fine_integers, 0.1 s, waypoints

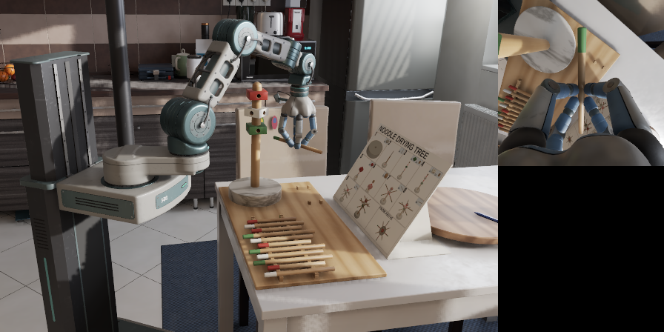R 395 454 952, 0 0 -100, 94 34 0, 17, tips 0 -17 157, 19 0 157, 0 19 157, -17 0 157. Base. Camera 816 -1087 1439, -34 88 -34, 93 36 1
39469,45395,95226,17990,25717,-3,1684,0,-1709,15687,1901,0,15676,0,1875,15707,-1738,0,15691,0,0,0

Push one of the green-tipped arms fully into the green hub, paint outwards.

34506,49090,97160,19629,24479,9,184,0,-839,15295,530,0,14998,0,404,15018,-366,0,15012,-22,21,8
